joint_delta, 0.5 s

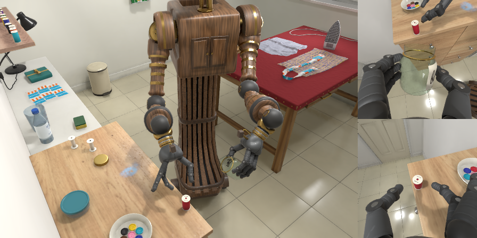R joints 27 10 88 -157 63 -105, 763 -261 98, 78 20 -59, 24 -97 0, 62, tips 0 -41 145, 23 103 129, 0 39 147, -23 102 130. L joints 45 -13 62 -149 83 -163, 735 -47 109, 28 -68 -68, -96 -19 -20, 67, tips 0 43 145, 23 -39 147, 0 -41 147, -23 -41 147. Torso joints 855. Camera 1425 -356 895, -79 12 -60, 17 99 -3

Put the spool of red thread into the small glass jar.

R536472376492419461464t500513498i500499502m500483497r500500500 L502500497501500498485t500467492i500521496m500521497r500520497
